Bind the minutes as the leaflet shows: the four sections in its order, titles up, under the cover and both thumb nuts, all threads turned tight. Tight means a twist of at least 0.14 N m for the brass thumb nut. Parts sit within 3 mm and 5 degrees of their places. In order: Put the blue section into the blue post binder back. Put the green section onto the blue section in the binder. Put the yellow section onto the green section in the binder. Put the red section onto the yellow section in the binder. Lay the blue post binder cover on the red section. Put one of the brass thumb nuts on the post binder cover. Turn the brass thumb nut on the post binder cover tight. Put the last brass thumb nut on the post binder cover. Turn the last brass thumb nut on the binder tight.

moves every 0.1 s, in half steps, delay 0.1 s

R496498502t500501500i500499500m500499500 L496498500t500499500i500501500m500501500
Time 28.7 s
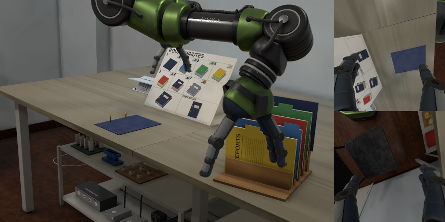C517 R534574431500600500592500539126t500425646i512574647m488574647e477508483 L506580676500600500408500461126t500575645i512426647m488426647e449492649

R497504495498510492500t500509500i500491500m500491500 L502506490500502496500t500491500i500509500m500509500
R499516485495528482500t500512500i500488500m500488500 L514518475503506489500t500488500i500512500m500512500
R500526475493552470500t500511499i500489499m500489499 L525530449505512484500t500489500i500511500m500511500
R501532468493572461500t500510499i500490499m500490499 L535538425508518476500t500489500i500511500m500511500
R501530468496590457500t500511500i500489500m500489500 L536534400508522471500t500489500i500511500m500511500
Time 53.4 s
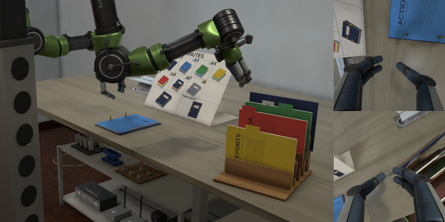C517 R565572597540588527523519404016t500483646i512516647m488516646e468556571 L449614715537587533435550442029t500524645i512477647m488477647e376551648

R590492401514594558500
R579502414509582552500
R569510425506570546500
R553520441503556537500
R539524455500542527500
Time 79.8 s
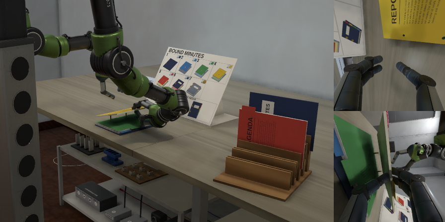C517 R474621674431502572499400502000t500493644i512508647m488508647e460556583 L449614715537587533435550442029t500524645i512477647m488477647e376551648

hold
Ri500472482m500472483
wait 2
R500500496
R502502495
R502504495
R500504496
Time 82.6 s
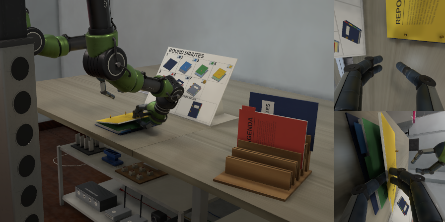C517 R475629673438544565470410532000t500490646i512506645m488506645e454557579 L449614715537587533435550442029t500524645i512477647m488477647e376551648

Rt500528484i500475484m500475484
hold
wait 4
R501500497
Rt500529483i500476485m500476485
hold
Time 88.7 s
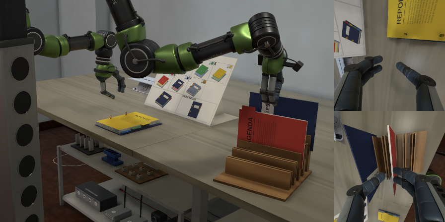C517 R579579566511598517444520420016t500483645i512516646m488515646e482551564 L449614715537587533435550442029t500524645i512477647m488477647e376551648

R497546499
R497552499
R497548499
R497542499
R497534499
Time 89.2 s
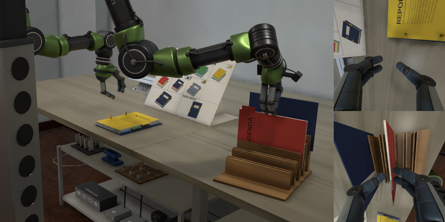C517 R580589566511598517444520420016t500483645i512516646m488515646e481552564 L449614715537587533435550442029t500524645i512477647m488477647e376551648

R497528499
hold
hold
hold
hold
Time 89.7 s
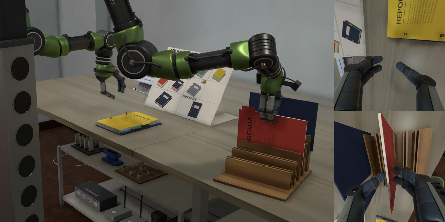C517 R580593566511598517444520420016t500483645i512516646m488515646e480552564 L449614715537587533435550442029t500524645i512477647m488477647e376551648

hold
R497498499498500501500t500505500i500496500m500496500
R497498499496500502500
Rt500505500i500496500m500496500
Rt500505500i500496500m500496500
Rt500505500i500496500m500496500
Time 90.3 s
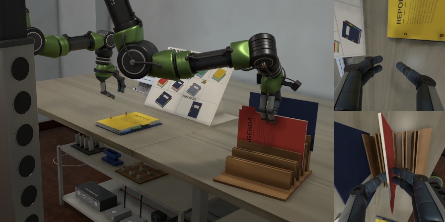C517 R579593566510598515444519419005t500489645i512511646m488511646e481552564 L449614715537587533435550442029t500524645i512477647m488477647e376551648

Rt500505500i500496500m500496500
Rt500499500i500495500m500501500
Rt500511494i500492496m500491496
R498496501t500523486i500483491m500482491
R498484501t500532479i500477487m500476487
R498464501498500501500t500530480
R498438501495500503500t500529481
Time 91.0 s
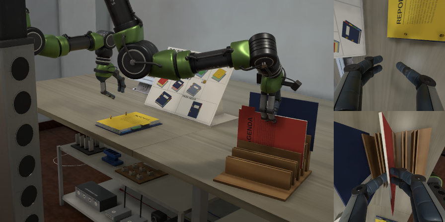C517 R580591566510598515444518419000t500492644i512508646m488508646e481552564 L449614715537587533435550442029t500524645i512477647m488477647e376551648

R498414501488498506500i500477487
R496386502479494504500
R495364503473486496500
R481360503466466475500
R470366507462448452500
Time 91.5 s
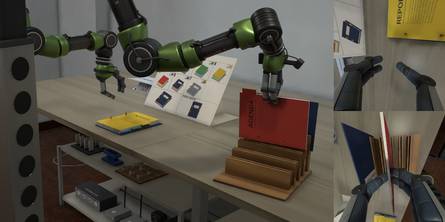C517 R579573566509599504447508415000t500493643i512509646m488509646e486550565 L449614715537587533435550442029t500524645i512477647m488477647e376551648

R456380511459432438500t500527483i500476487m500476487
R448388518457424430500
R442394528456422428500
R439398539458420427500
R436404551458418427500
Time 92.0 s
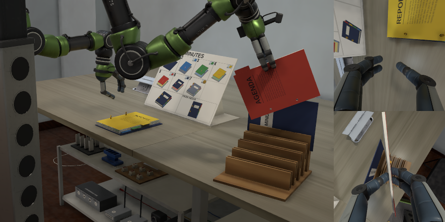C517 R572550569551585491492494401000t500493643i512509646m488509646e473554569 L449614715537587533435550442029t500524645i512477647m488477647e376551648

R433412562460416428500
R431424572466414430500
R431440583471410432500
R434462595477406433500
R438486607480404436500t500526484i500475486
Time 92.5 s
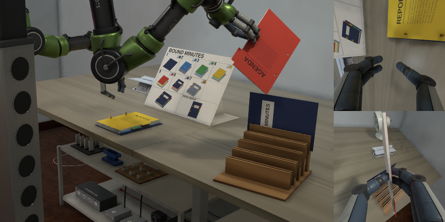C517 R561534583585552514537462415000t500493643i512509646m488509646e456557571 L449614715537587533435550442029t500524645i512477647m488477647e376551648

R440516615486402439500
R441544621491400444500
R438568620495402451500
R436586615497406456500
R430596609498410462500
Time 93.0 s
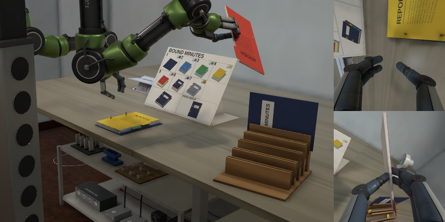C517 R550540607573523565562436454000t500494643i512509646m488509646e445557573 L449614715537587533435550442029t500524645i512477647m488477647e376551648

R427602601500416466500
R421604595504420469500
R417606591507422469500
R409606586509424470500
R406606583510426472500t500525485i500474485m500475486
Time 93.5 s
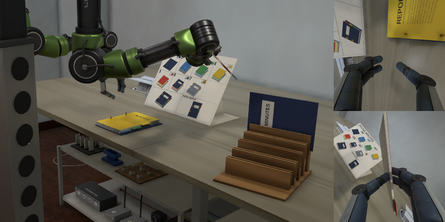C517 R533562630526508596561421491000t500494643i512509646m488509646e444557573 L449614715537587533435550442029t500524645i512477647m488477647e376551648

R401606579512430471500
R400606577514432470500
R398606573517434468500
R396606572519436467500
R397608570518440466500
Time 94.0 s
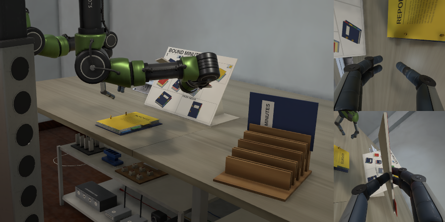C517 R515581644485499599546411506000t500494643i512509646m488509646e448558573 L449614715537587533435550442029t500524645i512477647m488477647e376551648

R397610570519442463500
R397610567518446461500
R400606563517448459500
R406600558516456462500t500524486i500474484
R414590552513460464500
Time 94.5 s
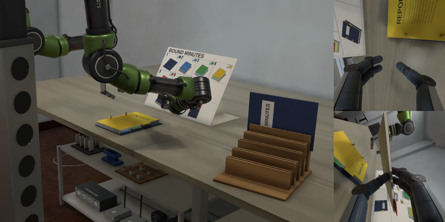C517 R493604659445496584517402506000t500494643i512509646m488509646e455557576 L449614715537587533435550442029t500524645i512477647m488477647e376551648

R426578543511468469500
R438564537508476476500
R450550530504484482500
R461536525502490487500
R474522516
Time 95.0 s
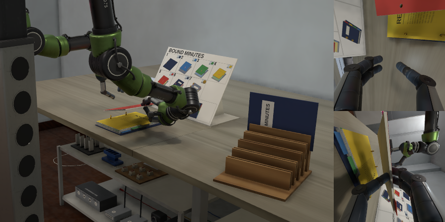C517 R481617666432501573501400502000t500494643i512509646m488509646e459557580 L449614715537587533435550442029t500524645i512477647m488477647e376551648

hold
hold
hold
hold
R502490495502502499500
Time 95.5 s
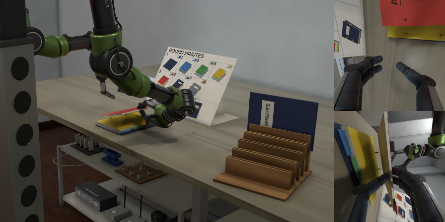C517 R479619668431502572499400502000t500494643i512509646m488509646e459557581 L449614715537587533435550442029t500524645i512477647m488477647e376551648

R503484494t500523487i500473483
R503484494
hold
R499496498501502502500
R499500498
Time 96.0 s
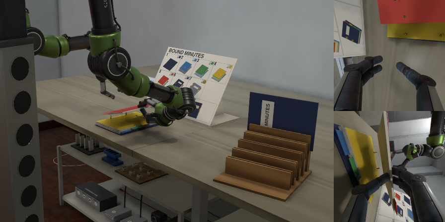C517 R480617667432502573498400501000t500494643i512509646m488509646e458557580 L449614715537587533435550442029t500524645i512477647m488477647e376551648

hold
hold
hold
R502502512495492496500
R506508524492486493500
R510512537487478489500
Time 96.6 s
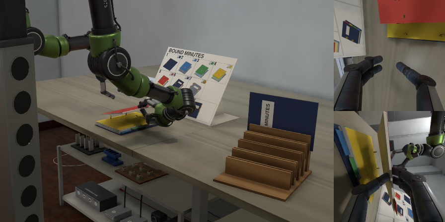C517 R480618668431503572498400502000t500494643i512509646m488509646e460556581 L449614715537587533435550442029t500524645i512477647m488477647e376551648

R511516542486476487500t500523488m500474485
R511514542486476487500
R509512538487480489500
R507510530488482490500
R506508524490486494500
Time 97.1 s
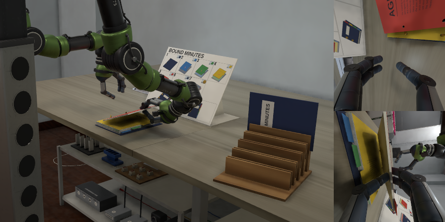C517 R482621676421515560489401511000t500493643i512508646m488509646e469553592 L449614715537587533435550442029t500524645i512477647m488477647e376551648

hold
R500504509496496497500
hold
R496502502
R496502500
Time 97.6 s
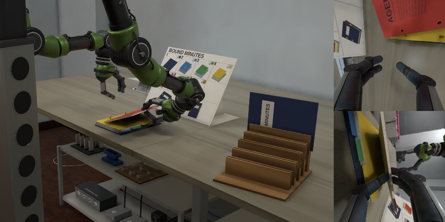C517 R483623678419518556487402513000t500493644i512508646m488509646e472552596 L449614715537587533435550442029t500524645i512477647m488477647e376551648

hold
hold
R497500499
hold
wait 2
R500488496 L499498489500498500500
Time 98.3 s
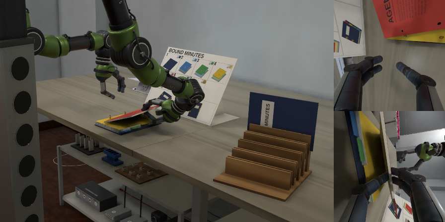C517 R483623678419519556487402513000t500493644i512508646m488509646e472551596 L449614715537587533435550442029t500524645i512477647m488477647e376551648

R499478489503504501500 L500498478500496500500
R495476478507508505500 L501498472500494500500
R489482470511514508500 L501498472502494499500
R482488466513518511500 L501498479
R480494465514520513500
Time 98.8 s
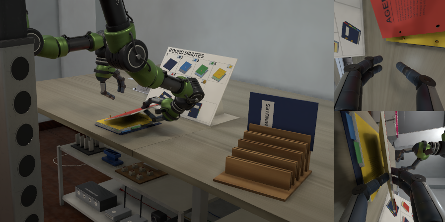C517 R482620674422514561490401510000t500493644i512508646m488509646e467554590 L449614711536587535437550441029t500524645i512477647m488477647e375552646

R479494468514520513500
R481496472513518511500t500523488i500473482m500474484
R484494477511516508500
R488494481508512507500
R491496487
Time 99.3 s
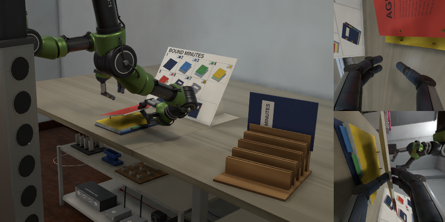C517 R479619669430504571498400503000t500493644i512508645m488509646e460556582 L450614711536586535437550440029t500524645i512477647m488477647e375552645

R494498492504504503500
hold
R499500498
R499500498
hold
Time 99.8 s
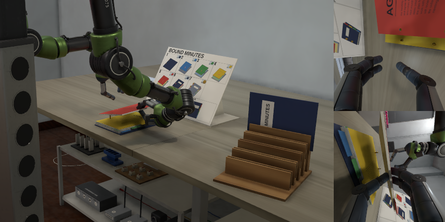C517 R479619668431502572499400502000t500493644i512508645m488509646e459557581 L450614711536586535437550440029t500524645i512477647m488477647e375552645

hold
hold
R488506511
R478514523
R471518531499502498500
R472516528
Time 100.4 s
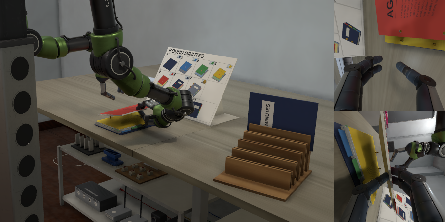C517 R477621670431502572499400501000t500493644i512508645m488509646e460556582 L450614711536586535437550440029t500524645i512477647m488477647e375552645

R481510519t500522489m500473484
R489506510
hold
R497502499
R499502498
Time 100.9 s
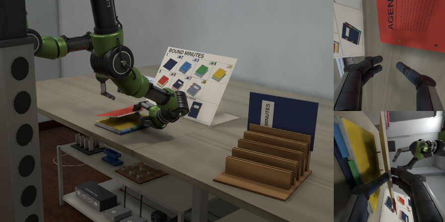C517 R474623674431503573498400502000t500493644i512508645m488508646e460556583 L450614711536586535437550440029t500524645i512477647m488477647e375552645

R499502498
hold
hold
hold
R499504498
R499510498
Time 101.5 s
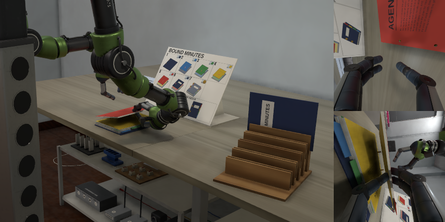C517 R474623674432503573498400502000t500493644i512508645m488508646e460556583 L450614711536586535437550440029t500524645i512477647m488477647e375552645

R500510496
R502508495
R502504499
R501502502
R497502504
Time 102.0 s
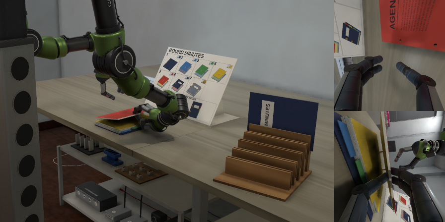C517 R475625673432503573498400502000t500492644i512508645m488508646e461556584 L450614711536586535437550440029t500524645i512477647m488477647e375552645

R494502501
R494502497
R495502494
R497502495
R500502500499500498500
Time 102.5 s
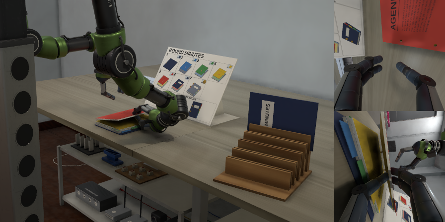C517 R474626673432503573498400502000t500492644i512508645m488508646e461556584 L450614711536586535437550440029t500524645i512477647m488477647e375552645

R500502500492500493500
R498502501484500486500
R496502502477500478500
R497500499473500474500
R497500499471500470500
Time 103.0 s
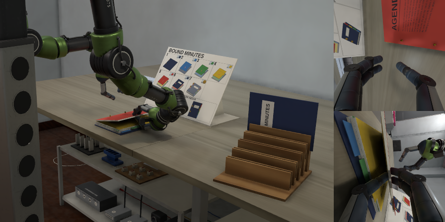C517 R474627674432517572489401513000t500492644i512507645m488508646e458557582 L450614711536586535437550440029t500524645i512477647m488477647e375552645

R497502499469500471500
R497502499469500471500
R497502499473500474500
R497500499480500479500t500525486i500475484m500476485
hold
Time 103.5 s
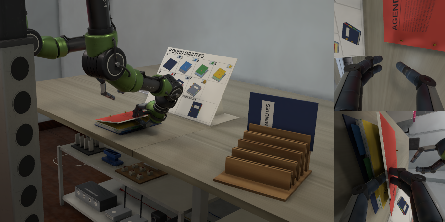C517 R474628674438544566470410532000t500490645i512506644m488506645e454557579 L450614711536586535437550440029t500524645i512477647m488477647e375552645

hold
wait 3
Rt500514494i500487494m500488494
R501498497t500501500i500499500m500499500
R503498494t500499500i500501500m500501500
R509498491t500498500i500503500m500503500
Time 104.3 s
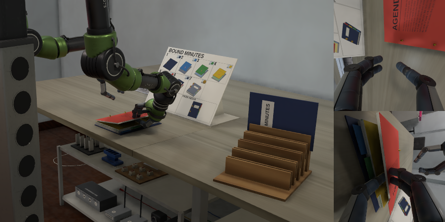C517 R474628673439545565469411533002t500488646i512507645m488507645e453557579 L450614711536586535437550440029t500524645i512477647m488477647e375552645

R514498484t500497499i500503499m500503499
R522498477t500495499i500506500m500505500
R532492465500502500500i500505501m500505501
R545482456499506503500t500497499i500504502m500505502
R559456453495528516500i500503502
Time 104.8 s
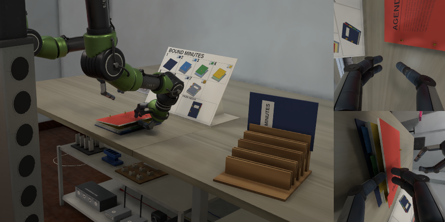C517 R478628669439545565469411533014t500483646i512513645m488513645e453557577 L450614711536586535437550440029t500524645i512477647m488477647e375552645

R573432455490552532500t500501500
R583410457486576546500t500501500
R590398456483592554500m500501500
R593394449480600560500
R596394446480602565500
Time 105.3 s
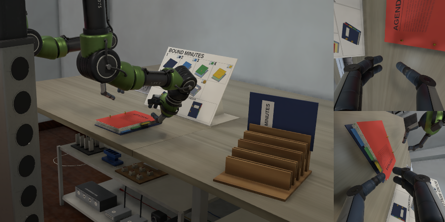C517 R494613661460539583508411545016t500483645i512515647m488516647e448558572 L450614711536586535437550440029t500524645i512477647m488477647e375552645

R596400437481604567500
R596404430481604567500
R599410421481604567500
R601414416482604566500
R605420411484604565500
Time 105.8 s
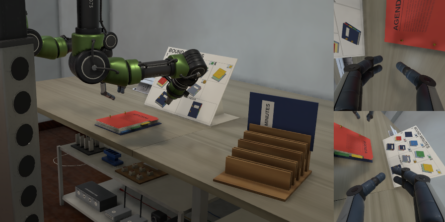C517 R517593646511545589576438522016t500483645i512515647m488516647e443557571 L450614711536586535437550440029t500524645i512477647m488477647e375552645

R609424410488606563500
R615428409492606563500
R617432409497608563500
R619438409501608563500
R620440410506608563500
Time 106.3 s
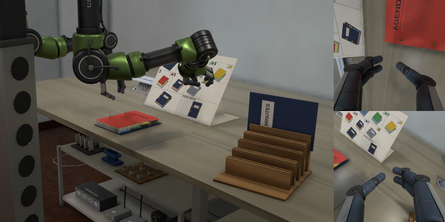C517 R540579628545562565589476462016t500483645i512515647m488516647e448558573 L450614711536586535437550440029t500524645i512477647m488477647e375552645

R620446410510606562500
R620448410515606564500
R619456409518604565500
R617462408520604569500
R611470406518602569500
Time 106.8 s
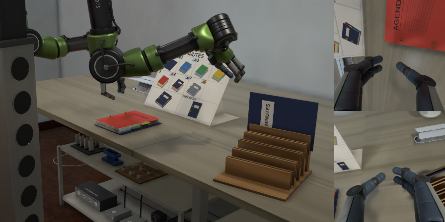C517 R565571610549579536544513411016t500483645i512515647m488516647e463556573 L450614711536586535437550440029t500524645i512477647m488477647e375552645

R608476405516600570500
R599484408515594567500
R589488411513588563500
R576494420509578556500
R564498428505568549500
